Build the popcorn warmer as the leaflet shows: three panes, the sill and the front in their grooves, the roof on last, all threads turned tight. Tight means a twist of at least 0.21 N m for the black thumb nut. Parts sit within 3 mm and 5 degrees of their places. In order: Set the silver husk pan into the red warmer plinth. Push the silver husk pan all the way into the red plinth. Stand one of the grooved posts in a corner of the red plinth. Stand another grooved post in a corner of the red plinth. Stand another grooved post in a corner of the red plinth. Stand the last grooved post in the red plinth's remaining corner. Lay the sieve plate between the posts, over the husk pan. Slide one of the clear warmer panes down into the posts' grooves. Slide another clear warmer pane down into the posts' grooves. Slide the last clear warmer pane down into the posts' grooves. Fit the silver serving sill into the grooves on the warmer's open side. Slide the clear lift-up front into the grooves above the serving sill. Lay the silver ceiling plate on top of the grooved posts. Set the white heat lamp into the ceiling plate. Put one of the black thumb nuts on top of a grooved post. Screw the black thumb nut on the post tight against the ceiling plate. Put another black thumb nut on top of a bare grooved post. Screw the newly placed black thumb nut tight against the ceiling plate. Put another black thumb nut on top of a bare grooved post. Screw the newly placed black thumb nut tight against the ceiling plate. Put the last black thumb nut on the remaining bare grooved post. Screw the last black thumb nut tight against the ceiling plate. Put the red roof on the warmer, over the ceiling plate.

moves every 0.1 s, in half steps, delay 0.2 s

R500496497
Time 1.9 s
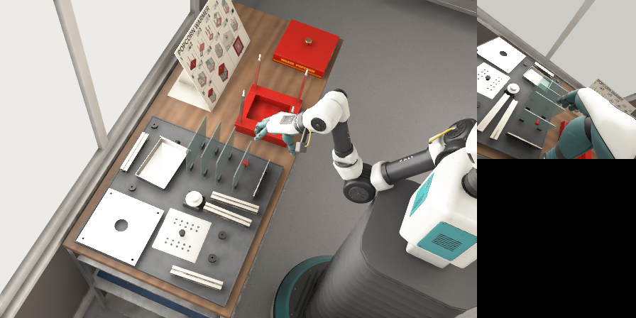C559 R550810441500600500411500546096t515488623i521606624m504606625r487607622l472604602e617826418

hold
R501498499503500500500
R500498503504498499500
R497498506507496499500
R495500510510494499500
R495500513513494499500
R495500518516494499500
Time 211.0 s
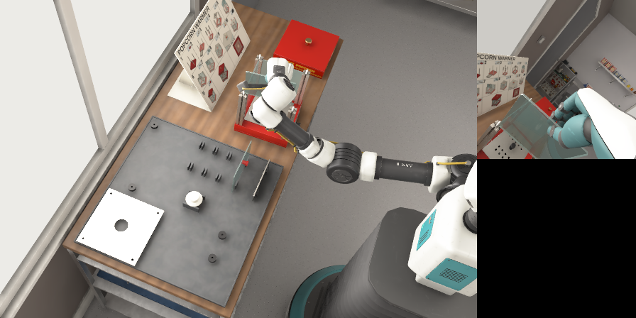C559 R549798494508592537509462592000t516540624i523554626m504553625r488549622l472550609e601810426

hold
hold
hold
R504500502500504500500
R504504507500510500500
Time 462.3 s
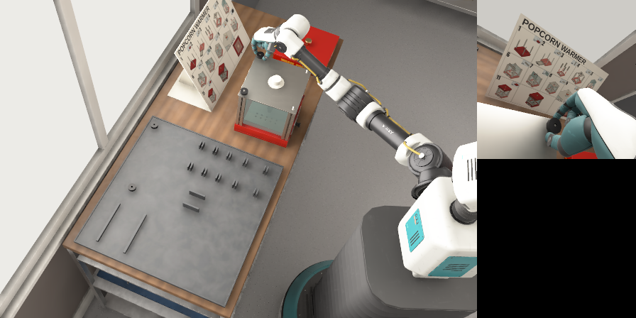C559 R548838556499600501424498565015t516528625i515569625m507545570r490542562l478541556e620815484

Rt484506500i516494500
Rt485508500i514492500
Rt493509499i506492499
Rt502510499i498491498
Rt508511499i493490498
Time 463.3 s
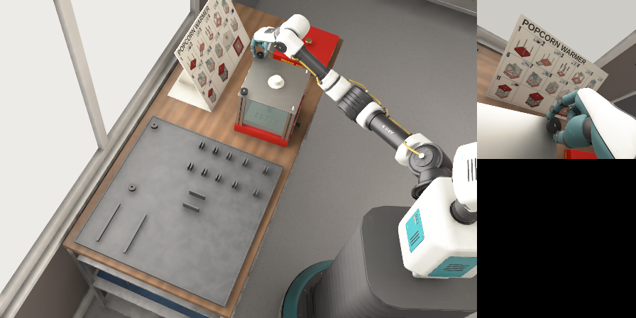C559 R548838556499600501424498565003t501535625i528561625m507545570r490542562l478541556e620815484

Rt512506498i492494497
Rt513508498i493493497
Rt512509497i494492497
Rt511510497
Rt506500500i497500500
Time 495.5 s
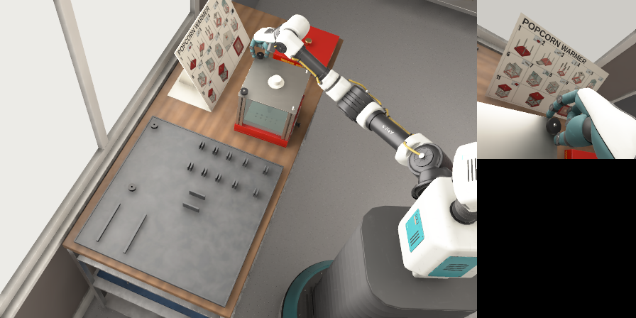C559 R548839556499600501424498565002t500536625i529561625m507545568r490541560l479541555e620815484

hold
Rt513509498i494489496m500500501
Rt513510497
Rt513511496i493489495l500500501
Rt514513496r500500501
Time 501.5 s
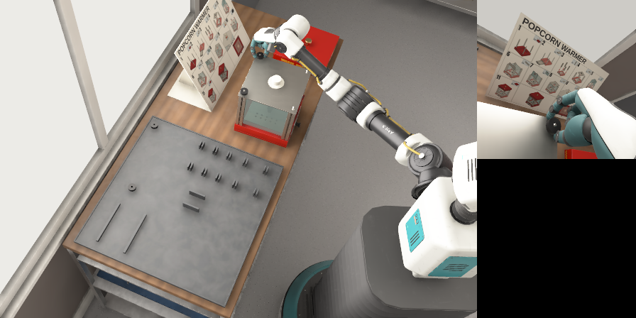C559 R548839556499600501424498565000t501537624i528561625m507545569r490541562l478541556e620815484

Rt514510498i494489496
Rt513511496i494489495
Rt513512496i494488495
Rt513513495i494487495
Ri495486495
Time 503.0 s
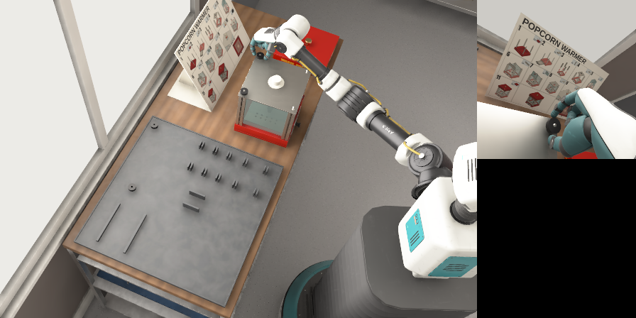C559 R548839556499600501424498565012t503529625i527568626m507545569r490541562l478541556e620815484

Rt508514499i495487497
Rt512515498i493485496
Rt513509499i494489497
Rt513509499i494490496
Rt513509498i493490496
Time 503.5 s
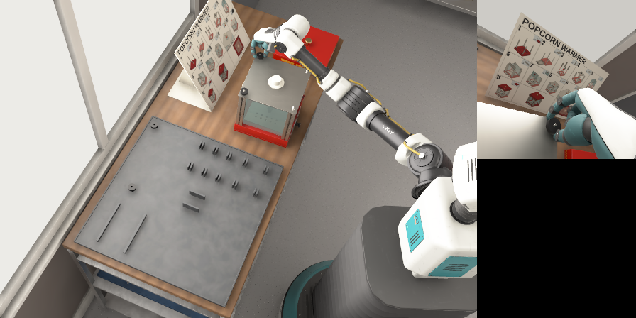C559 R548839556499600501424498565001t501537625i529560626m507545569r490541562l478541556e620815484

Rt513510497i493489495
Rt514511496i494489495
Rt514512496i494488495
Rt515514495i495488495
Ri495487496
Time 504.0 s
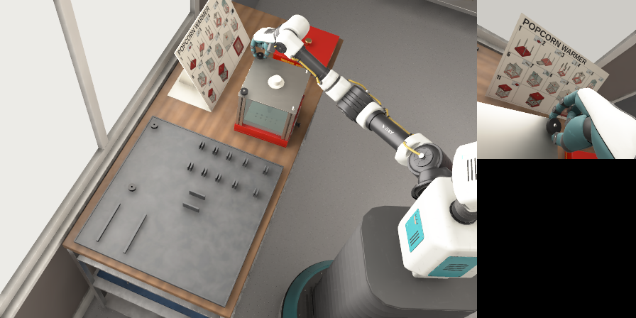C559 R548839556499600501424498565006t505533624i522564625m507545569r490541562l478541556e620815484

hold
Rt508498500i496502500
Rt508495501i498505500
Rt506495501i499505500
Rt499497500i504503500
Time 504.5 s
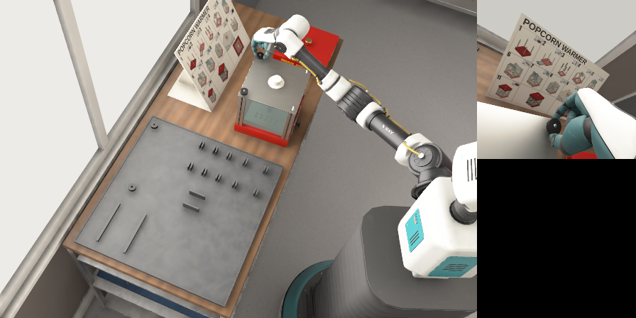C559 R548839556499600501424498565013t512529624i515568626m507545569r490541562l478541556e620815484

Rt490501500i510499500
Rt485505500i514495500
Rt486508500i512493500
Rt495509499i505491499
Rt505513499i497488498
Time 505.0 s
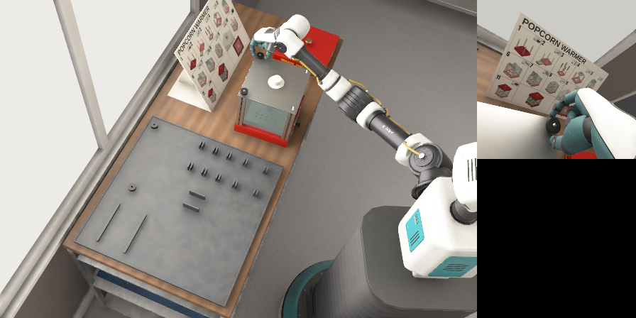C559 R548839556499600501424498565011t500530625i529567626m507545569r490541562l478541556e620815484

Rt512515498i493485496
Rt514510499i494488496
Ri494489496
Rt514509499i494489496
Rt513510498i493489496
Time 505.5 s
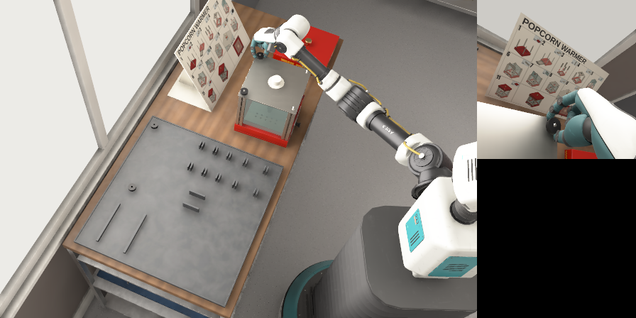C559 R548839556499600501424498565002t502536625i529561625m507545569r490541562l478541556e620815484

Rt515511497i493489495
Rt515512496i493488495
Rt515513496i493487495
Rt515513495
Rt515514495i497486495
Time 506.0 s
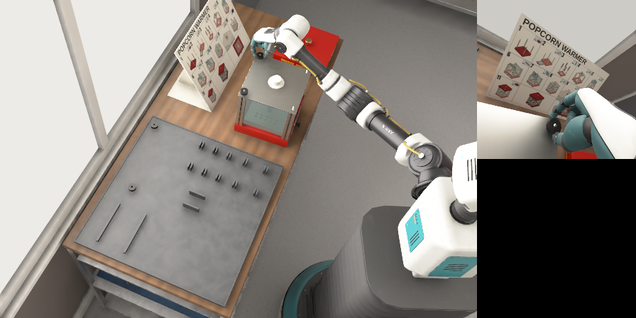C559 R548839556499600501424498565006t505534624i521565626m507545569r490541562l478541556e620815484

Rt510513496
Rt509506499i499493498
Rt509496501i498502500
Rt509492501i498506500
hold
hold
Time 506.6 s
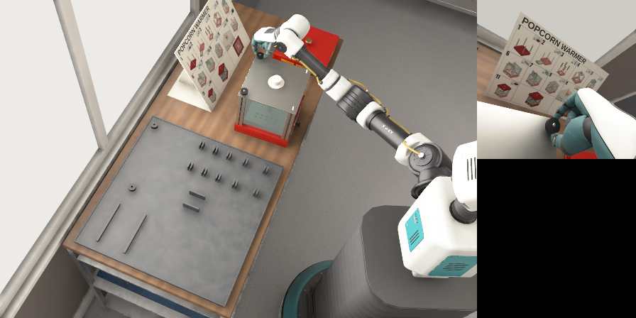C559 R548839556499600501424498565013t511529624i515568625m507545569r490541562l478541556e620815484

hold
hold
hold
Rt500499500i500499500m499499504r500500502l500499501
Rt500498500i500498500l500500502
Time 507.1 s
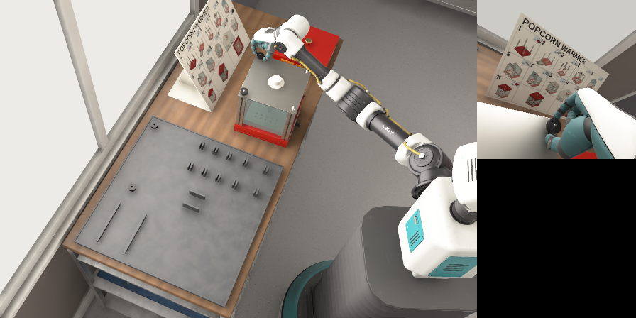C559 R548839556499600501424498565018t515526624i515571625m507545569r490541562l478541556e620815484

Ri500499500m499499504
R503496497m500500502r500500502l500500501
R501496499t500502500i500498500r500499502l501499502
Rt500504500i500495500m500500501
R501496499t500504500l501499501
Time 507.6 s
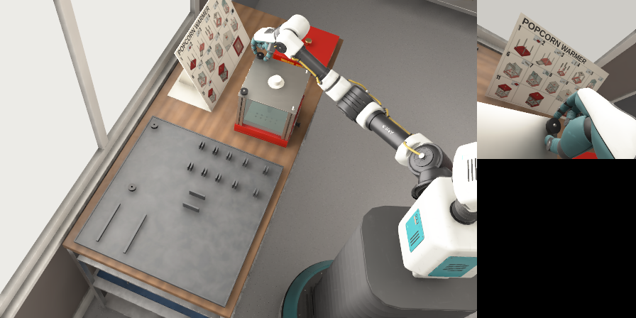C559 R548839556499600501424498565018t515524624i515570625m506544573r490541565l478540559e620815484

Rt500504500i500495500
Rt500499500i500495500
Ri500495500
Rt501508498i501492498l500500499
Rt502522494i503482494m500500497r500500497l500500498
Rt503532488i505472487l500500497
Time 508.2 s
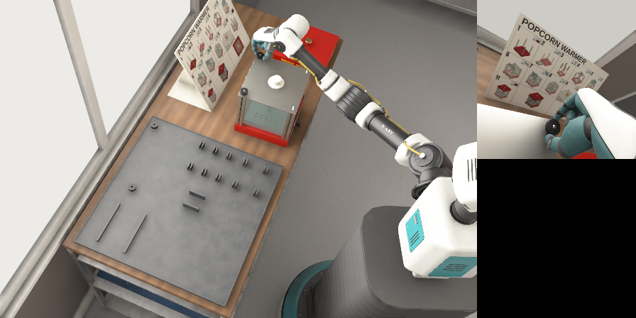C559 R547839556499600501424498565012t515527624i515564626m506543574r490540566l479539559e619814483

R504496496500512500500t504533487i506471487m500500497l501500497
R504496496500528500500t504533487i505470486m500500497r500500497
R503496494500536500500m500500497l501501498
R504496496500540500500m500500497r500500497l500500498
R506496497500540500500t509533487m500500497r500500497l500500498
R506496497501538499500m500500497l500500498
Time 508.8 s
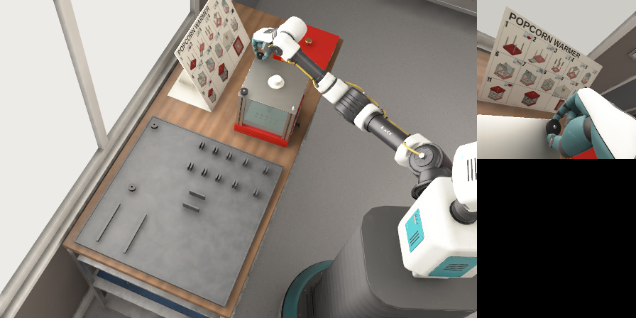C559 R547839556499600501438499579010t510529624i516563625m506544569r491540561l479540555e617816481

R506496497501528499500t511533487m500500497r499501497l500501498
R506496497500518500500
R506496497500512500500t513533487m500501498l500501498
R507496496500510500500
R507496496500510500500m500501498r500501499l500501499
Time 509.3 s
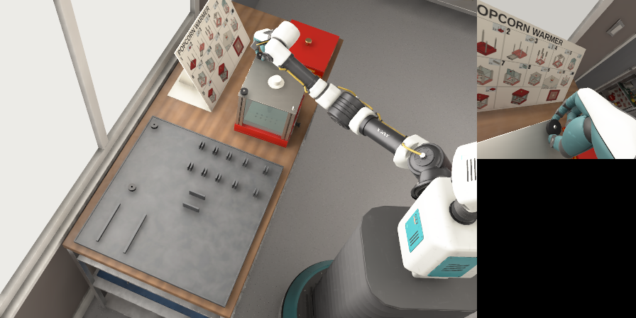C559 R547839556499600501460499592009t509529624i516563625m506544565r490541558l479540552e612817478

R506496497501510499500
R504496496501510499500
R506496497500510500500t513533486r500501499
R506496497500510500500
R507496496500508500500
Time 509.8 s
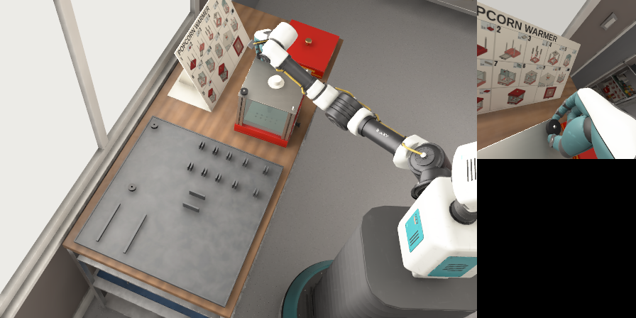C559 R547839556500600502467498594010t510529624i516563625m506545563r490542557l478541551e610816477

R504496496500508500500
R504496496500508500500
R504496496500510500500
R504496496500510500500
R504496496500508500500t512533486i505471487r500501500
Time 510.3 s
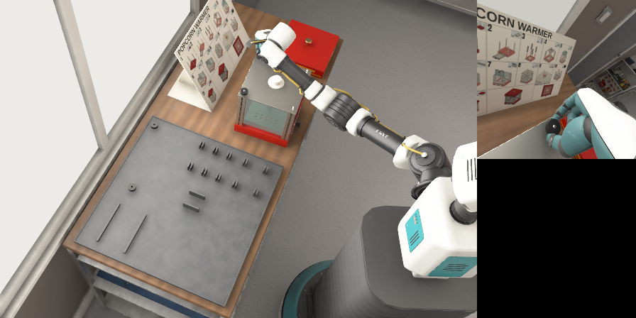C559 R548839556500600501474499597010t513529624i516563625m506545563r490542556l478541551e608816476

R504496496500508500500
R504496496500510500500
R504496496500500500500
hold
hold
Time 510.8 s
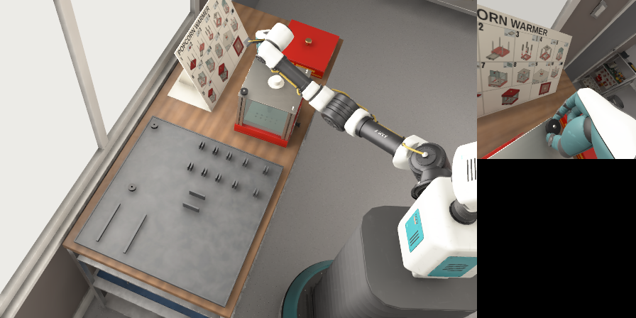C559 R548839556500600501480499598010t514529624i515563625m506545563r490543556l478541551e607815475

hold
hold
R502496496500508500500
R502496496500516500500
R503496494501520501500
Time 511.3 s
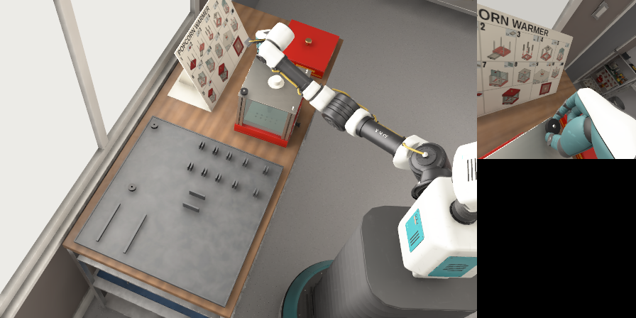C559 R548839556500600501478499598011t516529624i515563625m506545563r490543556l478541551e606815475

R503496494501520501500
R504496496500520500500
R504496496500518500500
hold
hold
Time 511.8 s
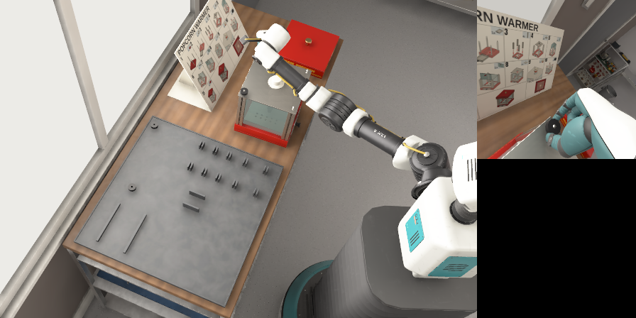C559 R548839556500600501494499600010t514529624i515563625m506545563r490543556l478541551e602812473

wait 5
Rt506517495i502485495
Rt499500500i500499500
Rt500498500i500502500
Rt501496500i500504500
R504496496t502492500i500508500m500500502r500499502l500499501
Rt502492500i500508500m500499507r500500504l500499504
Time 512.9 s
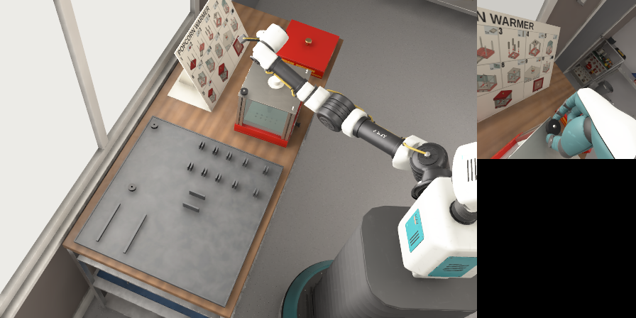C559 R548839556500600501496499600014t513527624i515566626m506545563r490543556l478541551e602811473

Ri500504500m500498508r500499505l500499503
Rt501499500m500499507r500499503l501499506
Rt500501500m500500505r500497504l501499504
Rt500502500r500498504l501499504
Rt500502500m500500502l500500502
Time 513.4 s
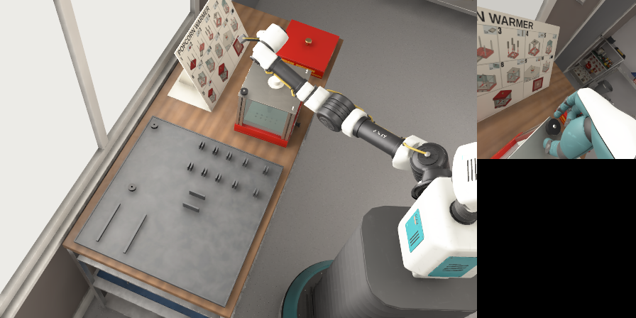C559 R548839556500600501497499600024t515519624i515573625m506543571r490542561l478540556e602811472

Rr500500502
R504490496m500500501r500500502
R503480494
R497470491500496500500t500495500i500504500
R489466486500490500500
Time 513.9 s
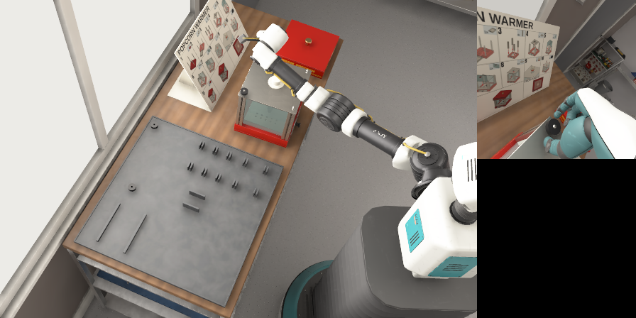C559 R548838556500600501497499600022t515521624i515573625m506543574r490540566l478539559e601811472

R478468474501482499500
R463474464501472499500
R455484458501466499500
R456490459501466499500
R467494465499472499500
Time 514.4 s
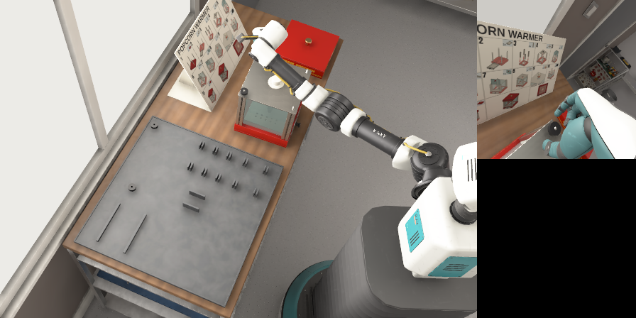C559 R541832551501600501481499598029t515517624i515577625m506543574r490540566l478539559e599810470

R477496475500480500500
R489496486500490500500
hold
hold
hold
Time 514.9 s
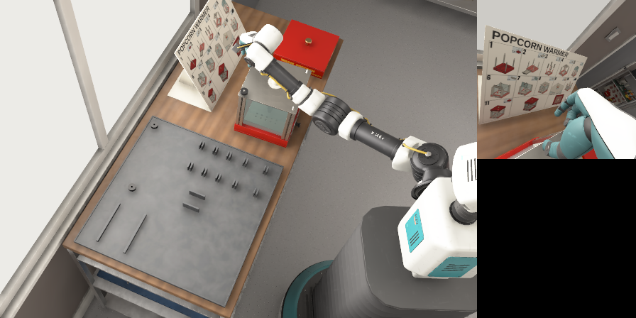C559 R534831545502600502463499593029t515517624i515577625m506543574r490540566l478539559e597810469

B500500501
B503498508
B508494521
B514489535
B520486548
B524483559
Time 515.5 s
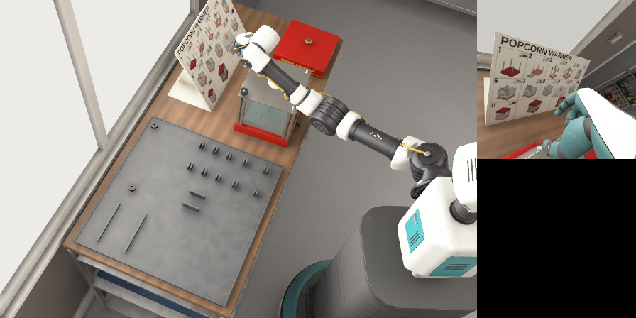C559 R525831541501600502459499591029t515517624i515577625m506543574r490540566l478539559e588810467

B527481567
B529480571
B529480572
B528481569
B525483563
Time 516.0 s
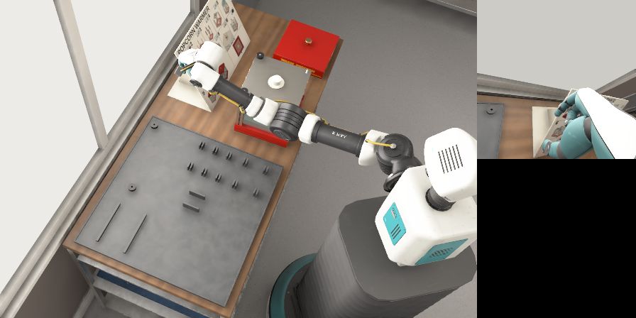C559 R472831513501600502439499579029t515517624i515577625m506543574r490540566l478539559e551810456

B522485554
B517488542
B511492528
B505496514
hold
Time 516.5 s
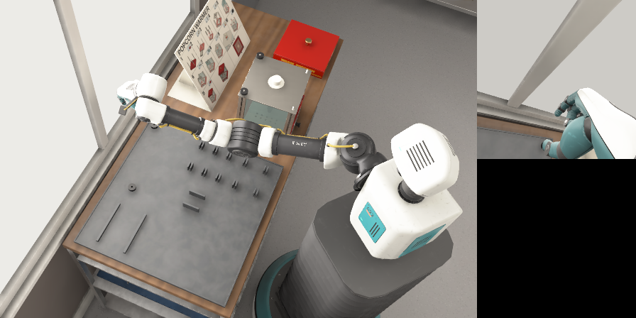C559 R435832480501600502424499565029t515517624i515577625m506543574r490540566l478539559e526811442

hold
hold
hold
hold
hold
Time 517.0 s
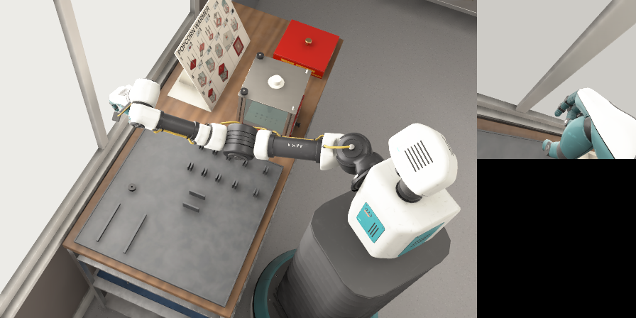C559 R433831478500600502423499564029t515517624i515577625m506543574r490540566l478539559e525810442

hold
hold
hold
hold
R506506492500496500500
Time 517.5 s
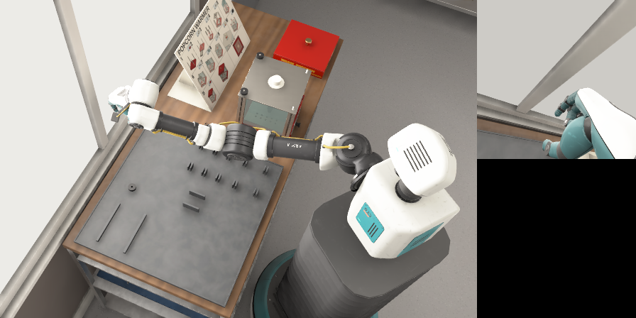C559 R433831478501600502423499564029t515517624i515577625m506543574r490540566l478539559e525810442

R506518483500492500500
R508536471500484500500
R508552459499478501500
R509570448499472501500
R510582441497468500500
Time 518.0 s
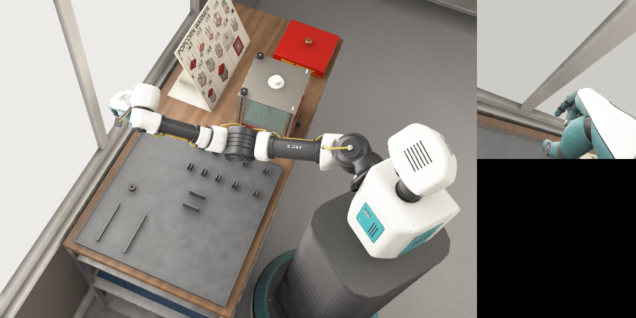C559 R434837474501600503418499558029t515517624i515577625m506543574r490540566l478539559e529819444

R512590434497466500500
R510588435497466500500
R510590432497464500500
R510584435499466501500
R510576444499468501500
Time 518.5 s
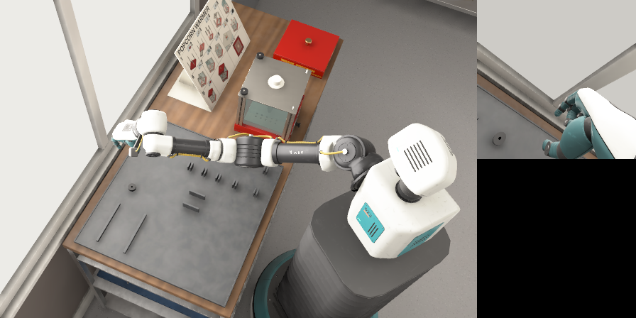C559 R435860458500600501405500531029t515517624i515577625m506543574r490540566l478539559e537834445

R508562454497474500500
R508544468499482499500
R506528478500488500500
R505510490
hold
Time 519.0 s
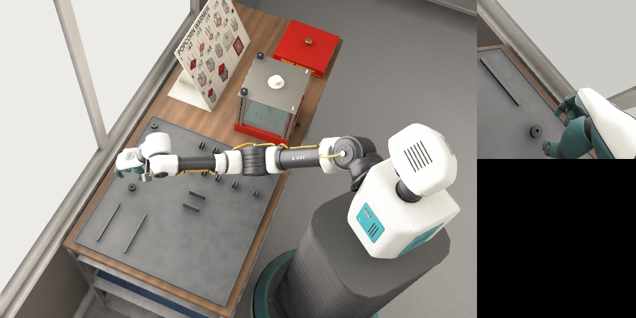C559 R437878446501600500400501508029t515517624i515577625m506543574r490540566l478539559e541840442

hold
hold
hold
R500494500
hold
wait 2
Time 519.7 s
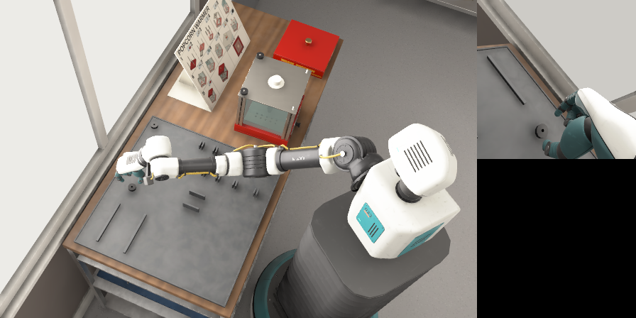C559 R437879445500600500400500507029t515517624i515577625m506543574r490540566l478539559e541840442

R503502500
R503510500
R503524497
R503534497
R504540499
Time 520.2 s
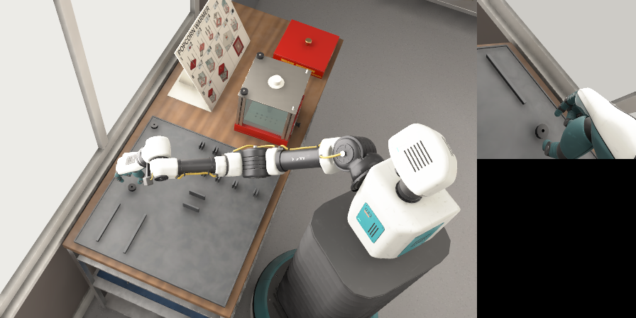C559 R436882445500600500400500507029t515517624i515577625m506543574r490540566l478539559e541841441

R504538502
R504528502
R504516499
hold
R503498497
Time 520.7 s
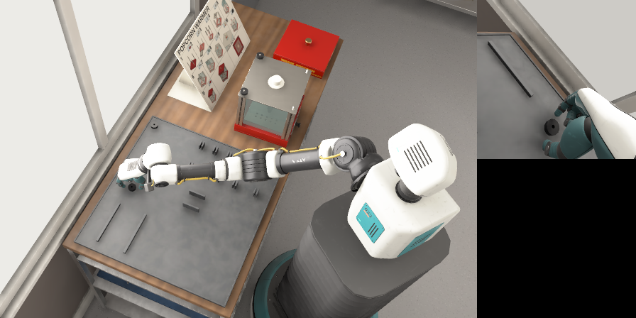C559 R437891446500600500400500507029t515517624i515577625m506543574r490540566l478539559e541842440

R501496499
Rt500506500i500495500
hold
Rt500506500i500495500
Rt500504500i500494500
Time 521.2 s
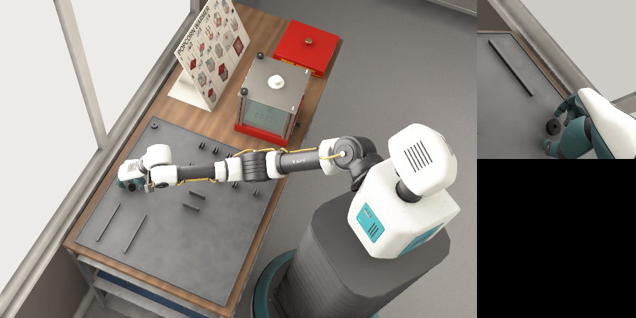C559 R436891445500600500400500507023t515521624i515574626m506543574r490540566l478539559e541842439

Rt500504500
Rt500504500i500494500
Rt500504500i500494500
Rt500504500i500494500
Rt500504500i501493500
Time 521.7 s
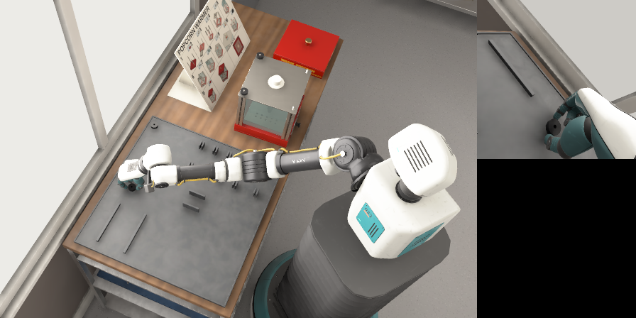C559 R436891445500600500400500507014t515526624i515568626m506543574r490540566l478539559e541842439

Rt500499500
Rt500505499i501492498r500500499
Rt500511497i501487496m500500497r500500497l501500498
Rt501516495i502485494
Ri502486495m500500497r500500497l501500497
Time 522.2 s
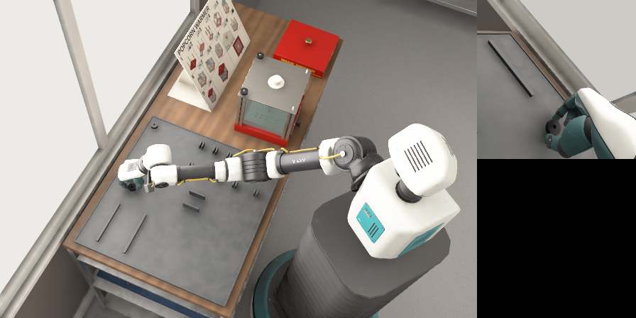C559 R436891445500600500400500507012t515527625i515564626m506543574r490540565l479539559e541842439

R504492499t501516495i502485495m500500497r500500497
R504482499t501515496m500500497r500500497l500500498
R503468500m500500497r500500497l500500498
R503454500
R503452500m500500497r500500497l500501498
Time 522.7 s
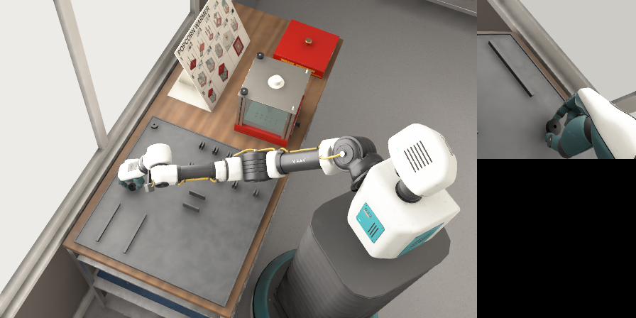C559 R437889445500600500400500507011t515528624i515564625m507544569r490540561l479540555e541842440

R503460500
R501474499m500500497r500501498l500501498
R501486499
Rm500501498l500501498
Rm500501498r499501499
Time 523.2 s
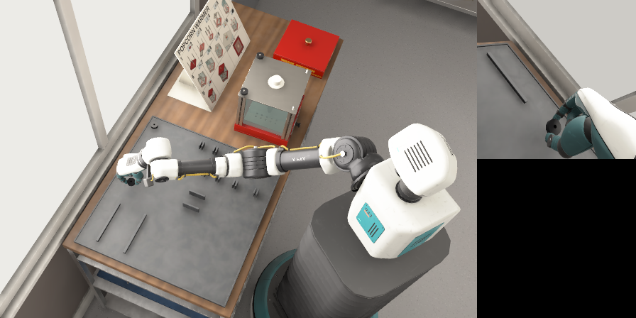C559 R437881445500600500400500507011t515528624i515564625m507544565r491540558l479541552e541841442

hold
R506494497
R510486493499494501500r500502499
R515476486499486501500
R525456477500476500500
R535440467500464500500
